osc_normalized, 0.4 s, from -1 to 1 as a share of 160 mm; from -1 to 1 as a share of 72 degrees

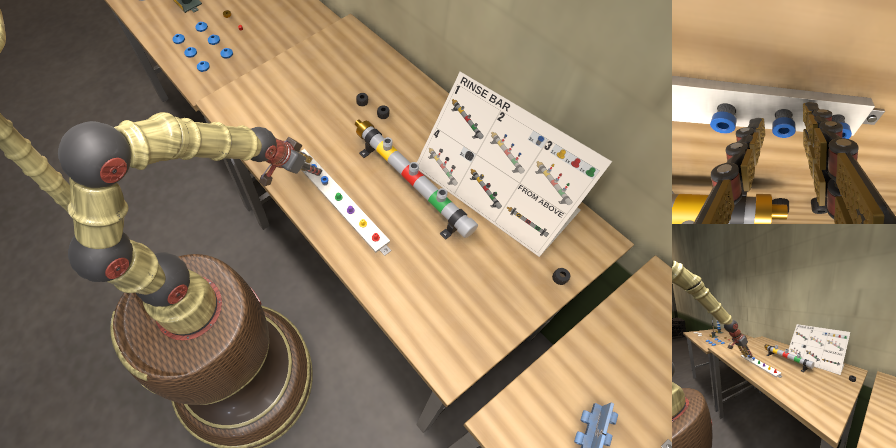R 524 116 43, 48 11 -87, -22 98 0, 36. Base. Camera 163 -658 1208, 23 43 -87, 81 -58 -7

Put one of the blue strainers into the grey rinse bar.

[0.000, 0.000, 0.000, 0.000, 0.000, 0.000, 0.79, 0.000, 0.000, 0.000]
